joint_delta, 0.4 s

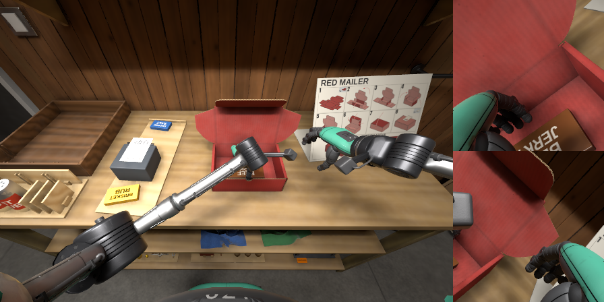R joints 32 88 -49 129 35 -31 52, 452 -258 1008, 28 9 -96, 91 28 30, 72, tips 15 3 125, 21 90 126, 4 90 125, -12 91 122, -28 92 108. L joints 36 3 -57 89 -2 -84 57, 486 -73 903, 4 0 -100, -100 0 -4, 71, tips 15 -2 124, 21 -88 125, 4 -88 125, -12 -88 122, -27 -89 109. Torso joints 345. Base. Head 0 45. Camera 97 0 1402, 68 0 -73, 0 -100 0

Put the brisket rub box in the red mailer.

R500497500502497495501501t500500500i500500500r500500500l500499501 L513562559649577393459497t500497500i500500500m500500500r500500500l500500500 B500500500 E499500
